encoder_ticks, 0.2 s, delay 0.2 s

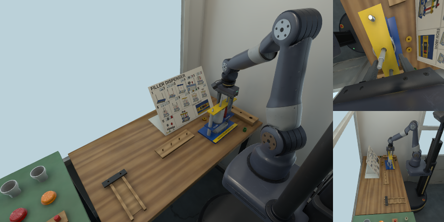R joints 22 22 104 0 54 -113, 397 -135 183, 0 0 -100, 100 3 0, 58. Torso joints 527. Base. Camera -39 610 778, 62 -49 -62, -64 -77 -3
2297,2302,3231,2049,2660,758,58,527,0,0,2048

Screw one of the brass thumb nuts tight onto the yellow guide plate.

2283,2284,3180,2048,2731,767,52,527,0,0,2048
